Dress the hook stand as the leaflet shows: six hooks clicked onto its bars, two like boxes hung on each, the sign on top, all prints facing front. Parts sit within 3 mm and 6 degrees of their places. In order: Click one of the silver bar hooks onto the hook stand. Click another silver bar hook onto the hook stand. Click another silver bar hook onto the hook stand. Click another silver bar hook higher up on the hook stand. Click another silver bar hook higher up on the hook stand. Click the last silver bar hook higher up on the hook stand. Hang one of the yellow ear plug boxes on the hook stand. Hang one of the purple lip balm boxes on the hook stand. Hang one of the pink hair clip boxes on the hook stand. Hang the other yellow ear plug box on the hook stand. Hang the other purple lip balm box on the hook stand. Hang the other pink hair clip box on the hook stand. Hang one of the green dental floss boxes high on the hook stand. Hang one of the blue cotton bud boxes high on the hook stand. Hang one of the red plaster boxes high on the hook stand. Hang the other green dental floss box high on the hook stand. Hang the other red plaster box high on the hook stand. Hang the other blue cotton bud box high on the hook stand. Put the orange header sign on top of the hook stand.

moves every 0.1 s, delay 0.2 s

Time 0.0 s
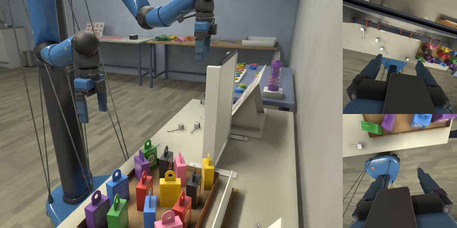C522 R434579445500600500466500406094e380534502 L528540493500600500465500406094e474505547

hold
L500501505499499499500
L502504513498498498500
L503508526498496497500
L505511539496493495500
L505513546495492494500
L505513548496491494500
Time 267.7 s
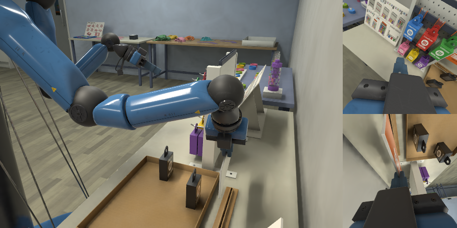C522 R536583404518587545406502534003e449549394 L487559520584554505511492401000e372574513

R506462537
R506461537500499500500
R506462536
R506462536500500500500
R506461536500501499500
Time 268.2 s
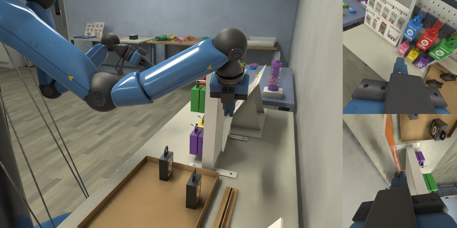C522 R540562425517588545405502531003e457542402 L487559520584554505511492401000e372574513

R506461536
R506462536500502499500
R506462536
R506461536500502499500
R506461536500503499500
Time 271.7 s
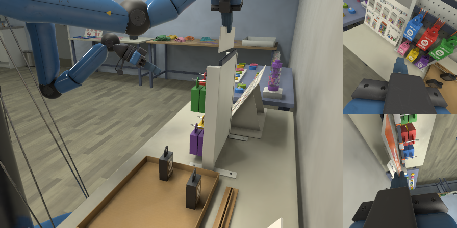C522 R548515484517590540408500540003e472500436 L487559520584554505511492401000e372574513

R504502501
R503503501
R502503500
R502503500
R502502500
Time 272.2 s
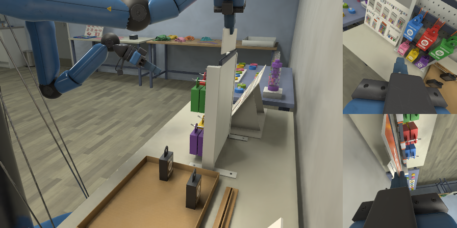C522 R550516485517590541408500540003e472499436 L487559520584554505511492401000e372574513

R502502500
R502503500499501500500
R500504501
R499504502
R500505502499500501500
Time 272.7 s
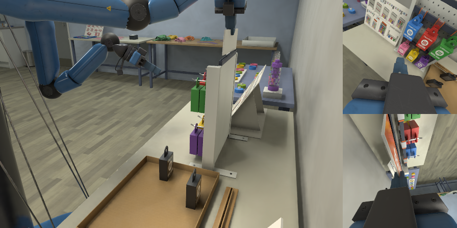C522 R551516485518589542408500540003e473498436 L486559520584554505511492401000e372574513

R501506502
R501506503499500501500
R500506503500500500500
R500506501500500500500
R499506498500500500500
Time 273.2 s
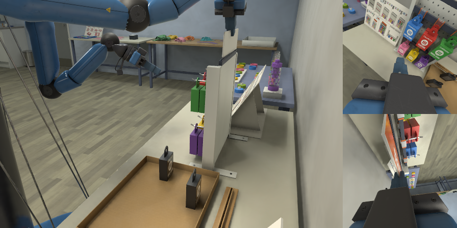C522 R551517486519588543408500540003e472499436 L486559519584554505511492401000e372574513

R499507498500500500500
R499508498500500500500
R499508499
R499508499
R500508500
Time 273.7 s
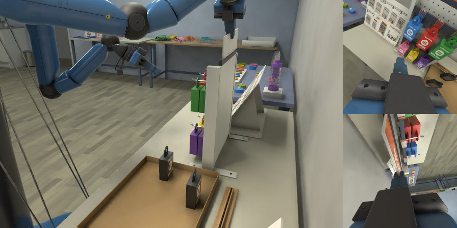C522 R551520485521586547408501540003e471506435 L486559520584554505511492401000e372574513

R500508500
hold
hold
R500503500
R500498500
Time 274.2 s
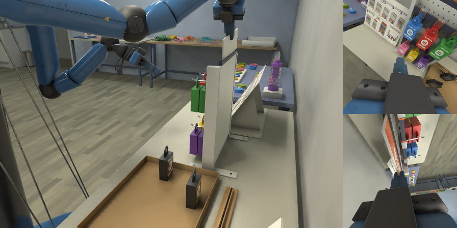C522 R551520485521586546408501540003e471506435 L486559520584554505511492401000e372573513

R497492500496500503500
R493488500495500504500
R492488501496500503500
R492491501497501503500
hold
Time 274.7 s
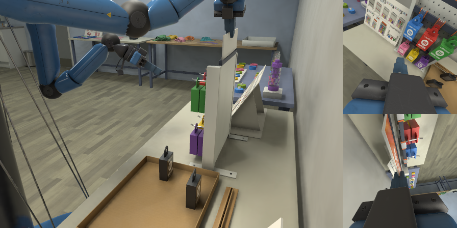C522 R550517485518589542408499540003e472500436 L487560520584554505511492401000e372574513

R499498500
hold
hold
hold
hold
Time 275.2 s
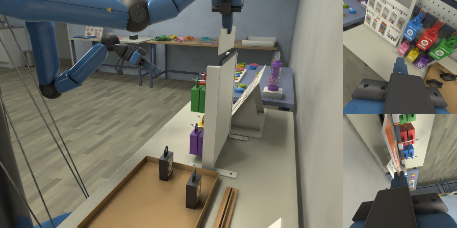C522 R548516485516590540409498541003e472499437 L487559520584554505511492401000e372574513

hold
hold
hold
R502498499498500500500
R503496500497500500500
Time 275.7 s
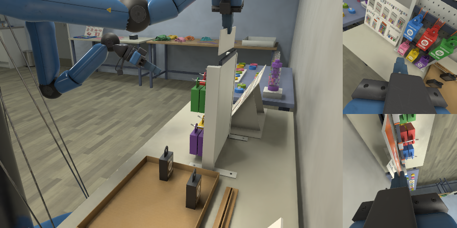C522 R548515485516590540409499541003e472499437 L487559520584554505511492401000e372574513

R503495500497500500500
R502497500497501500500
R501500500
R501503500
R501505500
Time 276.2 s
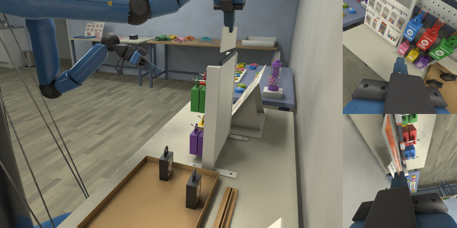C522 R550514485516592535409500541003e472494438 L487559520584554505511492401000e372574513

R501505500
R502503500
R502502499
R503502499
R503502500
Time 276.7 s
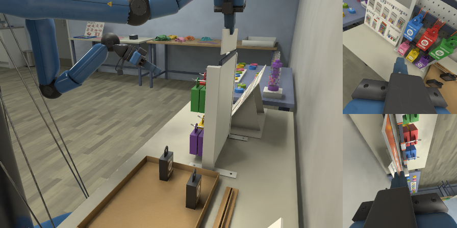C522 R550516485516592536409500541003e472495438 L487559520584554505511492401000e372574513

R501502502
R499503503
R499504504499500500500
R500505503500500500500
R501506502501500500500
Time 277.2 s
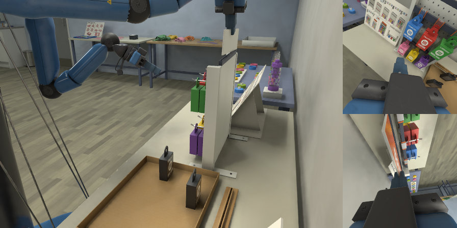C522 R551516486517592536409501541003e472494438 L487559520584554505511492401000e372574513

R501506501501500500500
R500506500502500500500
R499507499502500499500
R499507498502500499500
R498508498503500499500
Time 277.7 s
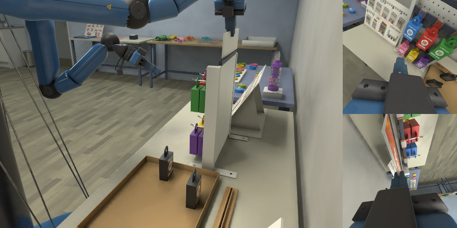C522 R552518487519589541409500541003e472499437 L486559520584554505511492401000e372574513

R499510497503500500500
R500511497503500500500
R500512496
R500514496501500501500
R500515497
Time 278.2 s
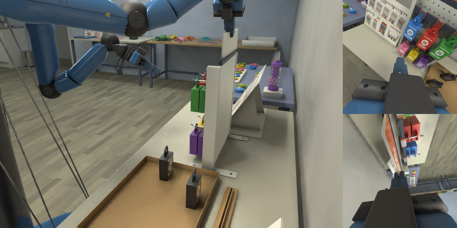C522 R551518486522587545409502541003e471504436 L486559520584554505511492401000e372573513

R502501499500500500500
hold
hold
hold
hold
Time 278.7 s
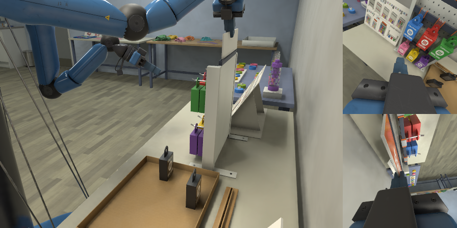C522 R551518486522586546409502541003e471505435 L486560520584554505510492401000e372574513

hold
R499494500
R497489498499500501500
R492488492498500502500
R487491487496500503500
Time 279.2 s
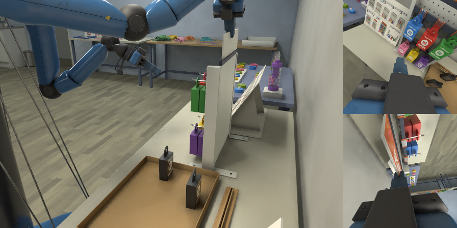C522 R551517486522586545409502541003e472504435 L487559520584554505511492401000e372574513

R487494487496500503500
R490496491
R495498495499500501500
hold
hold
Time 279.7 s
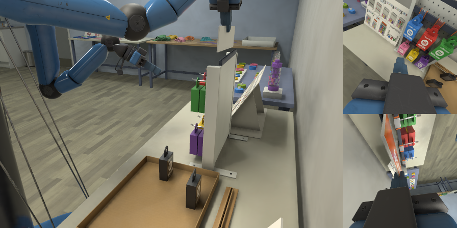C522 R546513480519589541409500541003e472505435 L487559520584554505511492401000e372574513

hold
R499499500
hold
hold
hold
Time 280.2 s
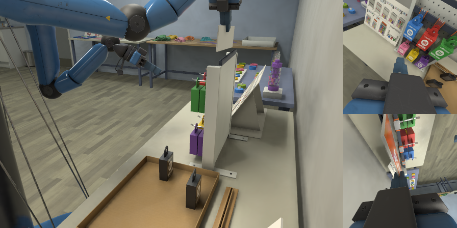C522 R545513480518589541409500541003e472505435 L487559520584554505511492401000e372574513

hold
hold
R500500501
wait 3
R501500500
R502501499
R503502498
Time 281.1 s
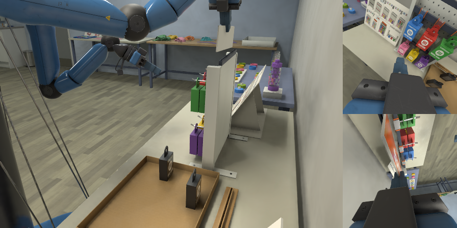C522 R546513480518589541409500541003e472505435 L487559520584554505511492401000e372574513

R504503498501500500500
R504503498
R503504498
R502504500500500499500
R501503500
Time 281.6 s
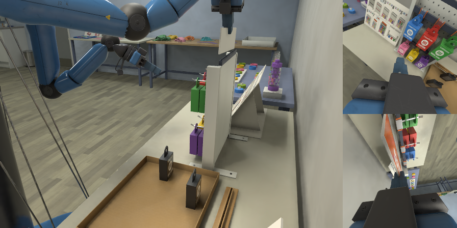C522 R548515479518589541409500541003e472505434 L487559520584554505511492401000e372574513

R501501500
R502500500
R502500500
R501501501
R499501502
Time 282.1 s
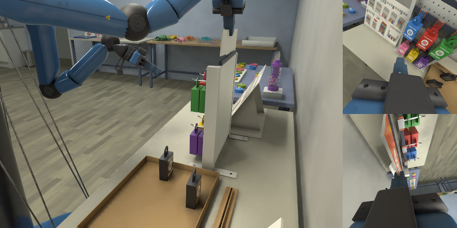C522 R549516480519589541409500541003e472505434 L487559520584554505511492401000e372574513

R499502502
R500503502501500500500
R501503502
R501503502502500499500
R500502501
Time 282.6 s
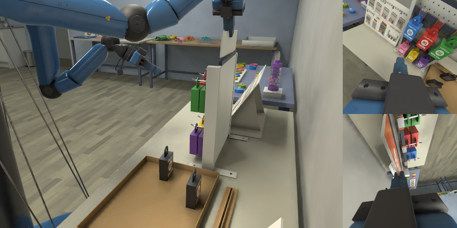C522 R549518481519589542409500541003e472505434 L487559520584554505511492401000e372574513

R499502500502500499500
R499503499503500499500
R499504499
R499504499502500500500
R499504499
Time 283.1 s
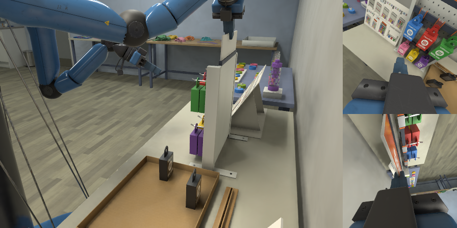C522 R549520480521587546409500541003e471509433 L487559520584554505511492401000e372574513

R499505499
R499505500
R499503500
hold
hold
